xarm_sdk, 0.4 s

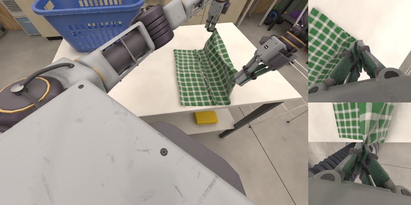R 555 -22 175, -31 29 -90, 29 -87 -39, 2. L 857 240 179, 31 10 -95, 95 4 31, 2. Camera 83 43 532, 42 33 -85, 61 -79 0
right.set_servo_cartesian([554.9, -22.5, 174.6, -156.8, 10.9, 23.1])
right.set_gripper_position(18)
left.set_servo_cartesian([857.1, 240.4, 178.6, 161.8, -4.8, 93.9])
left.set_gripper_position(14)

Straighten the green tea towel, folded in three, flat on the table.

right.set_servo_cartesian([520.3, 23.3, 160.3, -164.9, 11.6, 20.6])
right.set_gripper_position(8)
left.set_servo_cartesian([830.9, 278.5, 163.9, 170.6, -8.3, 94.8])
left.set_gripper_position(0)
